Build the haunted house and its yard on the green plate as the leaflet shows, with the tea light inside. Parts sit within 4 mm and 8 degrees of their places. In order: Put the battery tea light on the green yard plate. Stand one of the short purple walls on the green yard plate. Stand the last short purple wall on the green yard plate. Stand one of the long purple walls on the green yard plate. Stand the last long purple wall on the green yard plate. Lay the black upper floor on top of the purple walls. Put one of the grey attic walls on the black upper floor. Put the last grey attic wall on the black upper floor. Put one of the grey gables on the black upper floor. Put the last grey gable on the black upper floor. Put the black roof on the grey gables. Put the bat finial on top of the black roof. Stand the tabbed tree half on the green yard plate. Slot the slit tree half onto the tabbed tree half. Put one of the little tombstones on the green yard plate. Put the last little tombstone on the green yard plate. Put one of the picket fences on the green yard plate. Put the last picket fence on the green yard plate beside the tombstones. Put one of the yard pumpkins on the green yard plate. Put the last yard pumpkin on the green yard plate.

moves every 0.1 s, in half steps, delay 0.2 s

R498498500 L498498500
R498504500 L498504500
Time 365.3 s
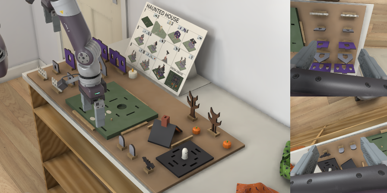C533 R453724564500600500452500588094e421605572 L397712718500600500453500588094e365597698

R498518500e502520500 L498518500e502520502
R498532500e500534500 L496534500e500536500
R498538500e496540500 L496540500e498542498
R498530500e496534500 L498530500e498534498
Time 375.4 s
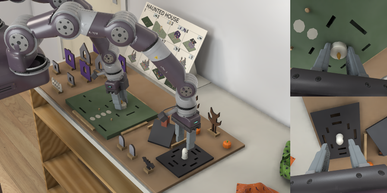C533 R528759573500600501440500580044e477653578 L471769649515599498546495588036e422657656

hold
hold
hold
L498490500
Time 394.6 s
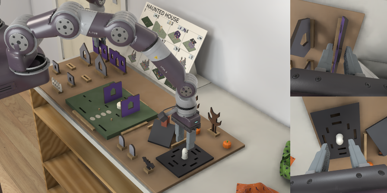C533 R528759573500600501440500580044e477653578 L441757764500600500581500559028e400663723

hold
L496496500
L496482500
L498462496
L494430478
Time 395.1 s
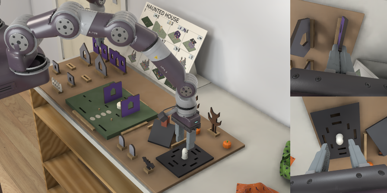C533 R528759573500600501440500580044e477653578 L441757765500600500581500559005e400663723

L488408455
L482400427
L480408405
L493422392
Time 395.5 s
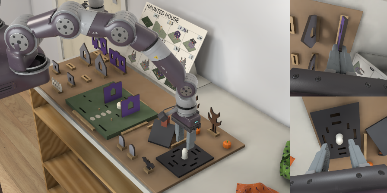C533 R528759573500600501440500580044e477653578 L440745761501600501581499559005e400647720

L512438385
L538460384
L561480389
L577498393
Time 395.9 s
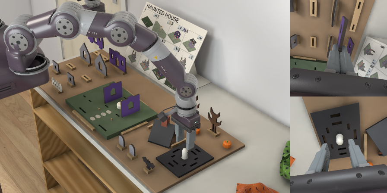C533 R528758573500600501440499580044e477653578 L439729739501600501581499559005e399625707

L586510398
L584516397
L577520393
L569522388
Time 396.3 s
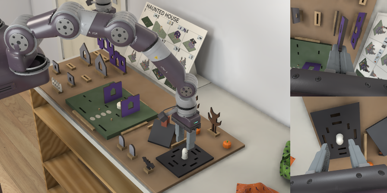C533 R528759573500600501440500580044e477653578 L454728717500600501581500559005e407625695

L562522382
L552524377
L544526376
L538532374
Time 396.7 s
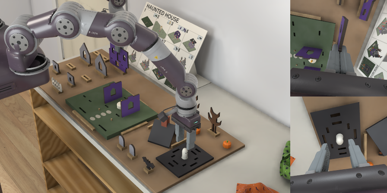C533 R528759573500600501440500580044e477653578 L469732694500600501581500559005e416633682

L534540377
L529554391
L523562412
L512560447
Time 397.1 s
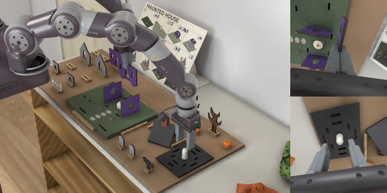C533 R528759573500600501440500580044e477653578 L478739669500600501581500559005e421642668

L502546478
R496496502 L498526494
hold
hold
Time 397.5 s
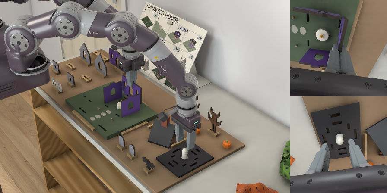C533 R528759573500600501440500580044e477653578 L481750657500600500581500559005e423655661

hold
L494500499
L492502499
L494502499
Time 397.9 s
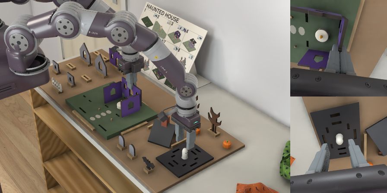C533 R528759573500600501440500580044e477653578 L481752656500600500581500559005e423656661

L496502500
L496506500
L496508500
L496514500
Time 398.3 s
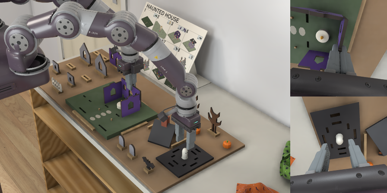C533 R528758573500600501440500580044e477653578 L481753656500600500581500559005e423656660

L496518500
L496518500
L498504500
hold
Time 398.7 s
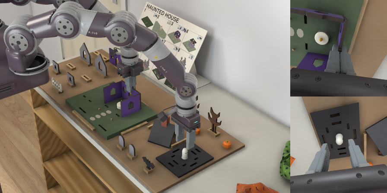C533 R528758573500600501440500580044e477653578 L480756656501600500581499559006e424659660

hold
L496500500500500500522
hold
hold
hold
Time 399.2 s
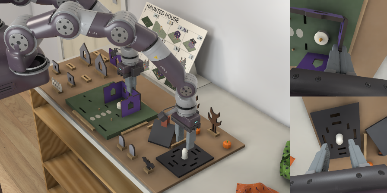C533 R528758573500600501440500580044e477653578 L481756656500600500581500559010e424659660

L496488500
L498474500
L498456504
L495444510
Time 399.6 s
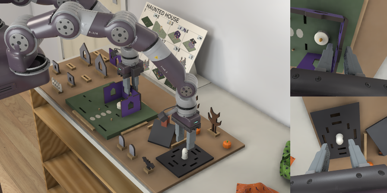C533 R528759573500600501440500580044e477653578 L480756656500600500581500559027e424659660

L489444535
L482456570
L474472601
L470486619
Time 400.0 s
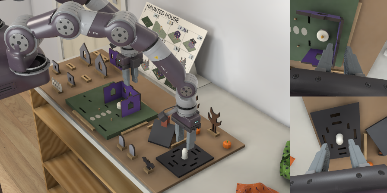C533 R528759573500600501440499580044e477653578 L480746659501600500581500559027e423649662

L468494625
L466500625
L466500625
L469500627
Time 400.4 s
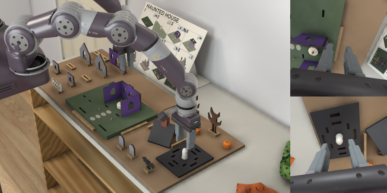C533 R528758573500600501440500580044e477653578 L475742682501600499581500559027e420643676

L469500627
L469504627
L470510623
L472518615
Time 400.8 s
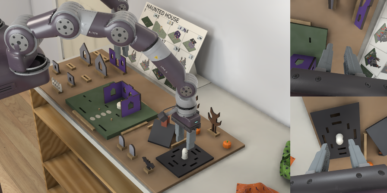C533 R528759573500600501440499580044e477653578 L469743708500600499581500559027e417644691

L475532590
L484548553
L492554523
L497548506
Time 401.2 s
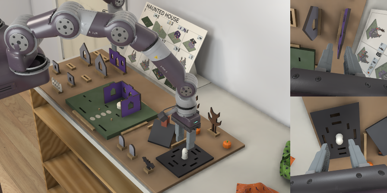C533 R528758573500600501440500580044e477653578 L464747731500600499581500559027e413652704

L498532500
L498514498
hold
hold
